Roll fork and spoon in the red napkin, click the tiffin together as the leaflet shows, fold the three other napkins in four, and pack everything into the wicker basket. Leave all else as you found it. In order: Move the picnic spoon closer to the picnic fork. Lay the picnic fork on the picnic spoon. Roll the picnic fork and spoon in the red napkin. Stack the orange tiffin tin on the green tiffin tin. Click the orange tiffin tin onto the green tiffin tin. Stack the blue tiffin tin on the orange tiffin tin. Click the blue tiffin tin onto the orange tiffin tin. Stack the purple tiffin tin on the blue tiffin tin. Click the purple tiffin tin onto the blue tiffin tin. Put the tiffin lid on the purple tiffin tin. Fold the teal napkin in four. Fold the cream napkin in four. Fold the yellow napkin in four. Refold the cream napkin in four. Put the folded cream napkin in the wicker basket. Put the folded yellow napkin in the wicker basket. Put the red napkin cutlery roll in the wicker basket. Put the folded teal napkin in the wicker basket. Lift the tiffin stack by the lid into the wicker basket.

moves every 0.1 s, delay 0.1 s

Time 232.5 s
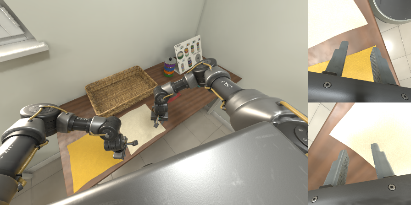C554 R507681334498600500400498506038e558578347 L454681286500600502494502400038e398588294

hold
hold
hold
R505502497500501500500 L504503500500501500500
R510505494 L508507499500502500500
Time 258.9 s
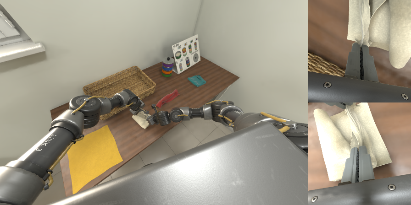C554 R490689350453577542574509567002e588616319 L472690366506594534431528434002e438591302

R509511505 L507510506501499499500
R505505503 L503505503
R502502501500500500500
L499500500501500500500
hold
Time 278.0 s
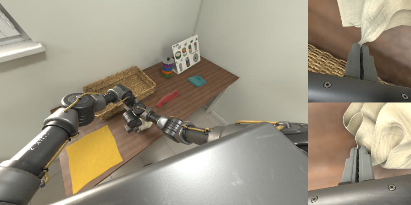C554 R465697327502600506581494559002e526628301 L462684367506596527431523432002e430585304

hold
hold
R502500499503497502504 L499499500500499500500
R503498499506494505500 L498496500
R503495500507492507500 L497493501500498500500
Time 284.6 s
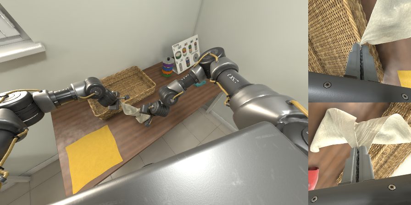C554 R480655343450578539414450490002e562568350 L439652359497587549498549413002e390573296

R501490512510486492500 L495493495502495497500
R500490512510487492500 L495494495502495497500
R500491512509487492500 L495494495502495498500
R501491512509487492500e502489502 L496494495502495498500
R502491512510486492500e506494501 L497494495502495497500
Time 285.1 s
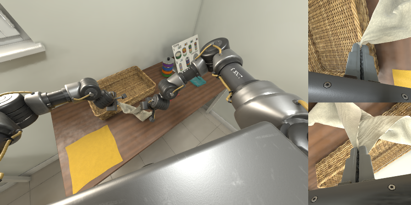C554 R480650350451578539415467460002e562560351 L436648357496585552509552415002e386573293

R501491512510486492500e504493501 L497494495502495497500
R500491511509486493500e501488501 L496494495502495497500
R500490510509487493500e499487500 L495493494502495497500
R500491510510487492500e498488502 L495493494502495498500
R500491509509487492500e497487501 L496493495502495498500
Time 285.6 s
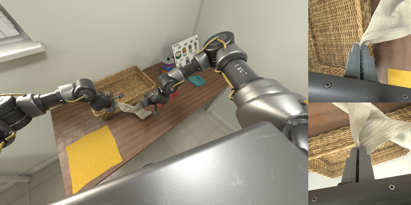C554 R481645356452578541425488435002e563555351 L434645354495583555520555419002e382572291

R500495506505492495500e497491501
Re499498500 L500499499
hold
hold
R500499499
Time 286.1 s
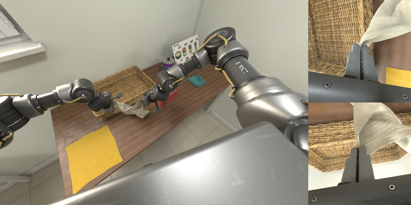C554 R480643358453578541431497427002e562551351 L433644353495583556524555420002e381572290

hold
hold
hold
hold
R500496503504494497500e502498500 L498497497501497499500
R501492506507488493500e505497500 L496495495502495497500
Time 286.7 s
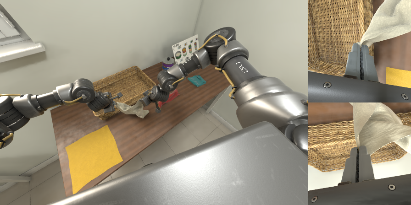C554 R481643358453578541432497427002e562551351 L433644353495583556524555420002e381572290

R501491508508486491500e502493500 L495493494502495497500
R500491507508486490500 L496493493502495497500
R499491507508486490500 L496492494502495497500
R500492507508486491500 L496493494502495497500
R501492508508486491500 L497492494502494498500e498492502
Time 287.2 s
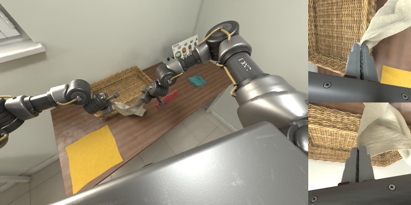C554 R481639362455580541454519413002e562547351 L431640350494581558535557425002e378572288

R501492508508486490500 L498491493501494498500e500488504
R500491507507487490500e495491499 L499491493501495497500e499487502
R500491506507487491500e500497500 L498492493502495497500e499486502
R500492507508486491500e499495499 L498492492502495497500e500485502
R499491507508486491500 L498491492501495498500e502488503
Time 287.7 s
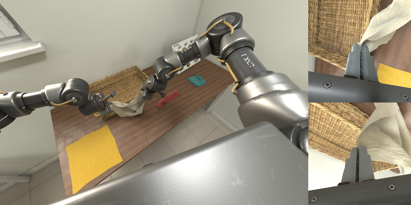C554 R481634366459581541483538409002e560541351 L429635346492579561545557431002e377565289

R500491507508487491500 L498491492501494498500e502486505
R500492506508487490500 L499491492502494497500e503485504
R500492505507486490500 L499491491502495497500e502485503
R499491506508486491500 L499490491501495497500e504484503
R499492506508487491500e498495499 L500490491501495498500e507483506
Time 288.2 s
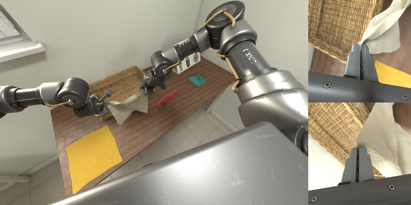C554 R481629370463582543514551415002e556534350 L429630341490578562554557438002e378558290

R499491507508486491500e500499500 L500490492502495498500e507482506
R500492506507486490500e499498500 L500491492502495497500e506482505
R500492505507487491500e495492498 L500490491501495497500e506481505
R498493503506490493500 L499492492501495498500e509484506
R499495502505492495500 L499494494e508487505
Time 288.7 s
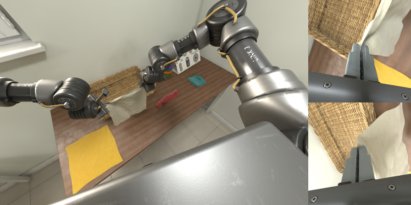C554 R480625373465582546543557430002e555532349 L428625337488577563563555445002e381548293

R500497502503496497500 Le504491502
L500499500500499500500
hold
hold
hold
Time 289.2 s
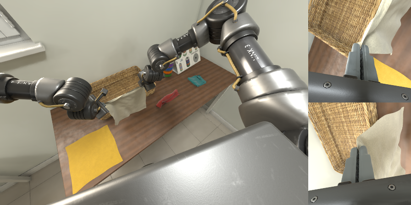C554 R480624374466582546548558434002e554530349 L428624336486576563564555447002e384544294

hold
hold
hold
hold
hold
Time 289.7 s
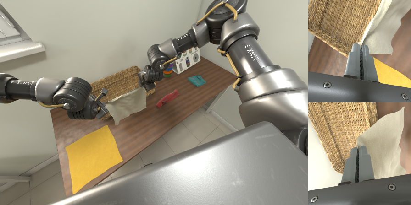C554 R480624374466582546548558434002e554530349 L428624336486576563564555447002e384544294

hold
hold
hold
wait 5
R497500506499500501500 L496500504e495497496
R493501511497500503500 L493501510499501500500e492492494
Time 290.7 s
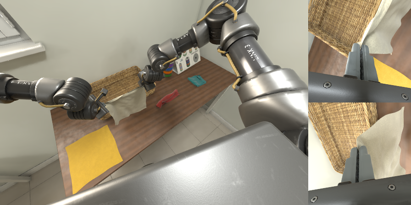C554 R480624374466582546548558434002e554530349 L428624336486576563564555447002e384544294

R491502514496500506500 L490504515e491491493
R491503514495500508500 L489507515498501501500e493493494
R493505510494500508500 L496511505e499500499
R496506505494499508500 L505514494
R501510497496499506500 L511516486
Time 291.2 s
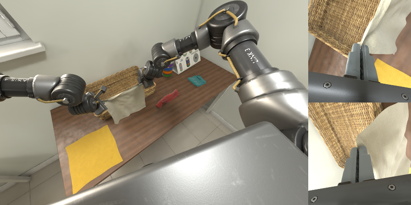C554 R476625380458581540542557429002e558535350 L425627341486578561563555445002e381542292

R507513490498500504500 L513514484
R510515485 L513513483
R512515483 L512512483
R513515482 L512512483e525502514
R514514481 L513511483e533495516
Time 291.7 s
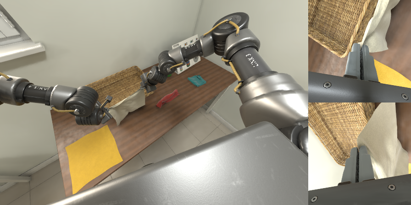C554 R479632375452580536539556427002e565542351 L431635333487578562563555445002e389547298

R515513481 L514511483499500500500e536493516
R515514480e515515499 L513512483499500499500e535495514
R515514481499500499500e517520499 L512514482498501499500e528502510
R514514481498499498500 L512515483497501498500
R513515481497499498500 L512515483496501498500
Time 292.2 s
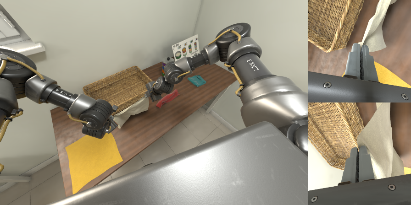C554 R487640364453580536539556427002e572549350 L437642324488579561563553444002e406546305

R512517482497499498500 L511516484497501498500
R513518482496499497500 L511516484497501498500
R514518482496499497500 L512516484496501498500
R514517482497499496500 L512515483495502499500
R514518482497499495500e503513499 L512515484494502499500
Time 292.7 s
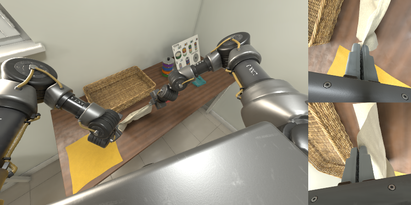C554 R494649354456584530543549424002e576555350 L444651315492583556564547439002e412555307

R513518482497499495500e504517498 L512516483494501500500
R513518482497499495500e503516498 L512516484495501500500
R513518482497499495500e497511499 L512517483495501500500
R513517483498499495500 L511515485494501500500
R510514486498499495500 L509513487495501500500
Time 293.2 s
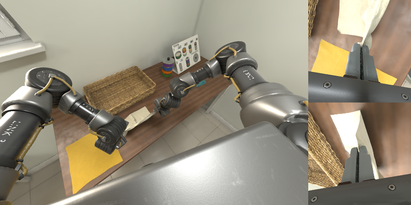C554 R501659345463589525548541423002e577562349 L450659306494588547562541433002e418563308

R507510489 L506509491497501499500
R503505495499500498500 L503504495
hold
R500500500 L501500499
hold
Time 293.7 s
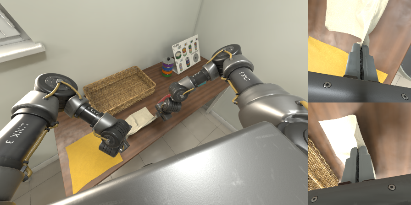C554 R505664340467592522551537422002e576565349 L453663302495590543562537430002e419567307

hold
hold
R504500495 L504500495
R508500489500500501500 L508500489499500501500
R513500483e517510495 L513501483
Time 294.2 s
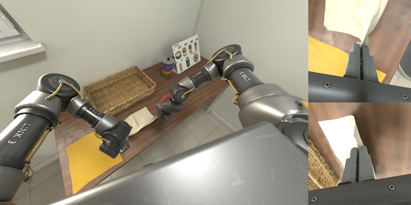C554 R506664339467592522551537422002e576565349 L455664301495590543562537430002e421567308

R515501481499500501500e521515493 L515502482499500501500e535510500
R511504486498500501500 L511504487498500501500
R503507495496499501500 L503506495498500499500
R493508506495499500500 L494509506498501497500e468503497
R487509515495499499500 L487510514497501495500
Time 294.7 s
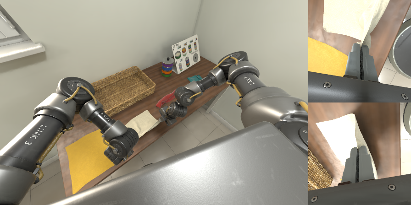C554 R510666333465592518550535421002e583570346 L459666295495591540561535429002e431571308

R485510518494499498500 L485510518497502493500e420509481
R486511518493499499500 L486511518497502492500e419513473
R487512516492498499500 L487512517498502492500
R489513516492498499500 L488512517498502492500
R489513516492499499500 L488513518497502492500
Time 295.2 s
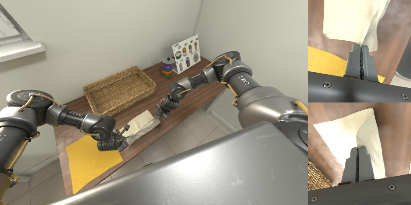C554 R503672342467594505553523419002e578571347 L452672304506594535563524426002e398575299

R489513516493499499500 L488513518497502493500
R487513518495498498500 L486513518498502494500
R487513518496498498500 L486512517498502496500
R487513517497499497500 L487512518497502497500
R488512516497499497500 L488512517497501497500
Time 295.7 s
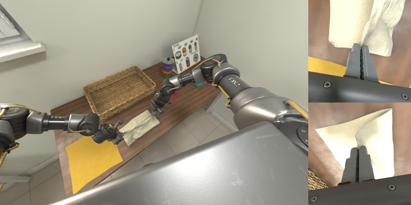C554 R497679351470595494556512418002e567574348 L445679314517594529562513422002e381579287

R491510513498499498500 L490509514497501498500
R493507510499499499500 L492507510498501499500e500498501
R497503505 L497503505
hold
R501500500
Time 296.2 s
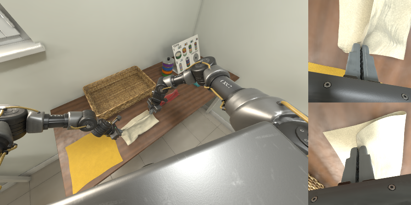C554 R493683357473596491557509419002e557577348 L442683319520595526561509421002e380579286

L500500499
hold
hold
hold
hold
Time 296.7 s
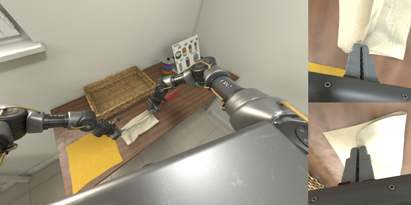C554 R493683357472596491557509419002e557577348 L441683319520595526561509421002e380579286

hold
R497502503499500499500 L498503502499500498500
R493504507498499499500 L495507504497499497500
R490507510497498500500 L493511506496499497500
R489510512497497500500 L493513507495499496500
R489512513497497499500 L494514506494499496500
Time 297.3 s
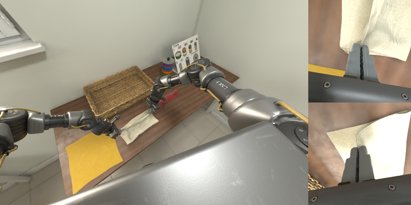C554 R490686360473595487559506419002e553578347 L439687321523595522562503422002e379580286

R490512512497496499500 L494512506495499496500
R492514510496496500500 L496512505495499496500
R492514509496496501500 L496511504494500496500
R493512507498496501500 L497508502495500497500
R495509505499497500500 L499505501497500498500
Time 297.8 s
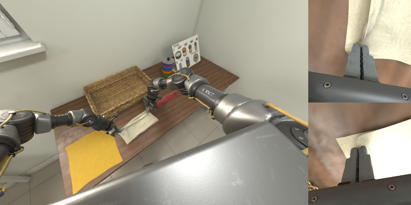C554 R485693366474594478565500424002e536586342 L437693324530595512563490423002e381584286

R498505502 L500503500
R500501501500499500500 L500501500
hold
hold
hold
hold
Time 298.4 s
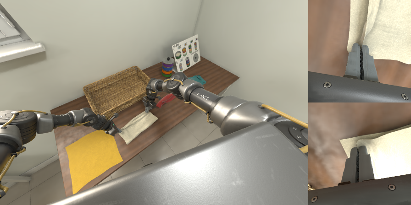C554 R484695367475594477567500426002e530590338 L436695324531595510562488423002e382585286

R499499501500500500518 L499500501500500500518
R499499502501501501500 L498500502501499500500
R498500502 L498499503501499501500
R498500503501501501500 L498499502501500501500
R498499502501500501500 L499499502501500501500
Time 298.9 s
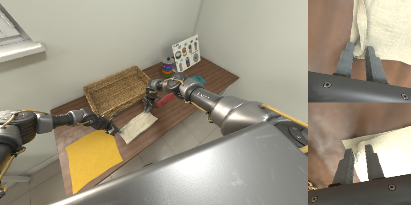C554 R483694367473594478566501425020e530590338 L436694325530595511563489423020e382585286

R498498503502500501500 L497499502502499501500
R496496506504502503500 L495495506504498503500
R494493509506503504500 L492492508506498505500
R495490507505505503500 L494489506505501506500e499488505
R498488502504508501500 L497488502502505506500
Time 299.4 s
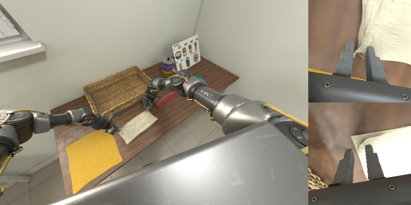C554 R481692371469594486563509423020e534588340 L433692328525595518565498424020e381584285

R499486498503509500500 L499487500501507507500
R499485496503509499500 L500486500501507507500
R499484493503509499500 L500485500501507507500
R499484491502508500500 L499485499501506506500
R499489495 L500490499500503504500
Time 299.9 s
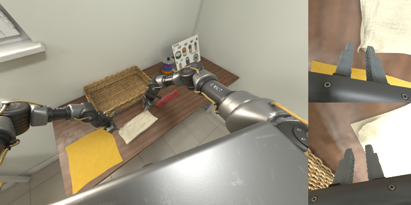C554 R480684369468595497550514414020e545581345 L433684328515597518555507417020e382576290

R500497498500501500500
hold
hold
hold
R501499492501504501514 L500500499500505501518
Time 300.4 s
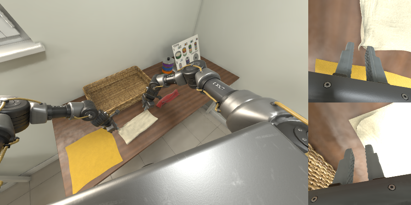C554 R480683368468595498548514413020e547580346 L433683328513598518553509416020e383574291

R502498484502509502500 L501499499500510502500
R503498478502514503500 L501499500501514503500e501502500
R501498473502516503500 L501499499501517503500
R498497471502517504500 L500500498500517503500
R496497471502517504500 L499500498500518504500
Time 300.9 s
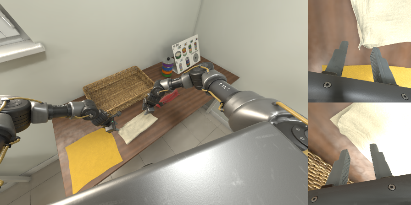C554 R480682357464593509527519406034e556582346 L433683327513598516532511406038e384574291

R496498472502517504500 L500500499500518504500e504499503
R494499472502517504500 L501500499500518504500e502504500
R492500472503517503500 L501500498500518503500
R490500472503518503500 L500500498501518503500
R488499472502518504500 L501500498501518503500e504499503
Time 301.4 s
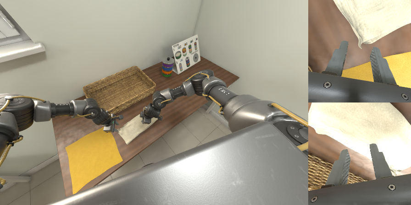C554 R477681342463590525494524403034e558589343 L433683327511599512498512401038e386573293

R486499473501517505500 L501500498500518504500e504502502
R484501473500516506500 L501500498500518503500
R482501472498516507500 L501501498500518503500
R481502471498516507500 L501502498500518503500e504501502
R479503472498516507500 L501502498499518502500e502505500
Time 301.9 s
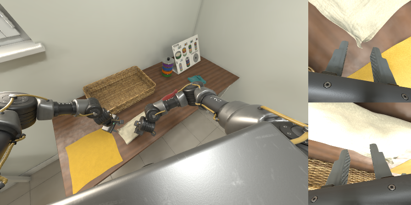C554 R469681327463586536461521410034e550601337 L433683326508599509464512407038e388573294

R477504472497516507500 L501502497499518502500
R476504472497516507500 L501502497500518503500
R475504471498516507500 L502503497500518503500e505502502
R474505472498516507500 L502503497500517502500e503507500
R478504478498513506500 L501502498500514502500
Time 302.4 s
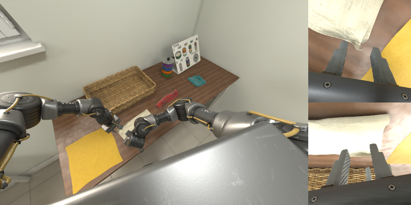C554 R456683312464583543434510425034e538615323 L434685324506600506435509425038e390574295

R483503484499509504500 L500502498500510502500
R491501492500505503500 L500501500500505501500
R498501498500501501500
R500500500
hold
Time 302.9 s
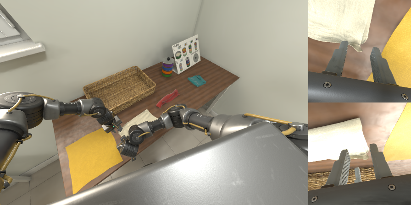C554 R450685307465582546425505434034e531620316 L434685324505600505426507434038e391575296

L500501499500500500504
R499503500 L501504499
R499507500 L503508499
R499511500 L504512499
R499514500 L504515499
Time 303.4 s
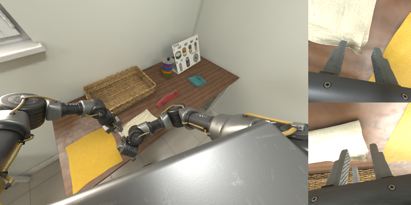C554 R449686306465582546426505433034e530619317 L435688324505600505426507434042e392576296

R499516500 L503516500
R499515500 L502516499
R500511499 L500513500
R500508499 L500509500e501510496
L500504500e499507497
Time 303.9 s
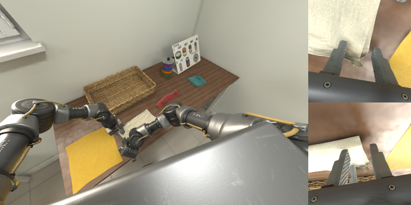C554 R449694306465582546426505433034e527617317 L436696323505600505426507434042e395583295

R500501500
R501500500
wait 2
R500500500
R499501500 L500501500
R499502501 L500502500
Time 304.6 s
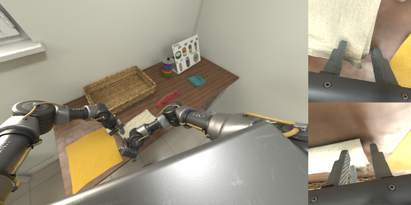C554 R449694306465582546426505433034e526617317 L436696323505600505426507434042e395584294

R499502501 L500503500
R499502501 L500503500
R499502502
R499502502
R499503502
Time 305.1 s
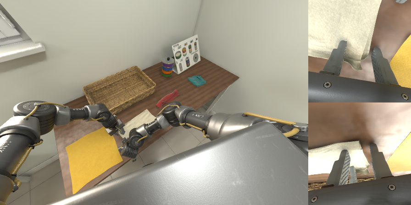C554 R448695307465582546426505433034e525616317 L436697324505600505426507434042e395585295

hold
L500503500500500499500
hold
hold
R500502503500500500493 L501503501500500499493
L502503502
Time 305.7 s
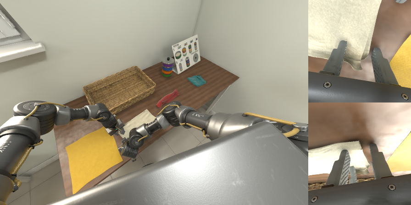C554 R448695307465582545426505433034e525616317 L436697324505600505426507434042e395585295

R501502504 L503503503
R503502505 L506502505501500499493
R504502505500501500493 L507502506
R504502505 L507502506501500499493
R503502503500500500493 L507501506
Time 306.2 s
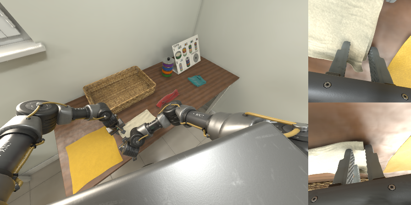C554 R449695308465582546425505434019e526616318 L437697325505600504426506434025e397585296

R503502503 L505501504501500499493
R502503503500500499495 L503502503
R503503502 L503502503500500499493
R503503502 L503502504
R503503503 L502502503500500500496
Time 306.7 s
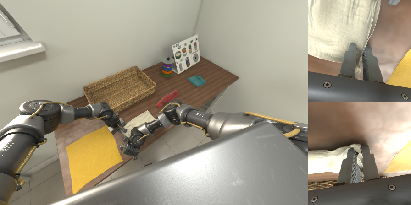C554 R450695310465581546425506434011e527616319 L439697326506600505426507434012e399585296

R503503502499500500496 L502502503
R502503501499500500504 L501503502500500500497
R501504501 L500502501
L500502500500500500497
hold
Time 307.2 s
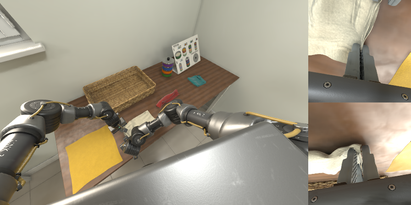C554 R450695310465581546425505434011e527615320 L439697327506600505425508434002e399585296

hold
L499502500500500500504
hold
hold
R501504500500500499490
hold
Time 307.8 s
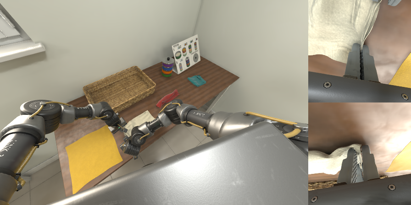C554 R450695310465581546425505434011e527615320 L440697327506600505425508434002e399585296

R501504500
hold
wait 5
R502499501498499500500 L500497502
R504493502 L502491503
R506487505499500501500 L505484506
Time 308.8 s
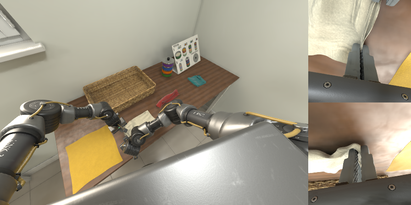C554 R451694310465581546426506433002e528615320 L440696327506600505425508434002e399585296

R507483506499500501500 L507480507
R508480506499500501500 L508480507501500501500
R509480507499500502500 L509480508
R510482508499500502500 L509482509501500500500
R510483509499500502500 L509483510
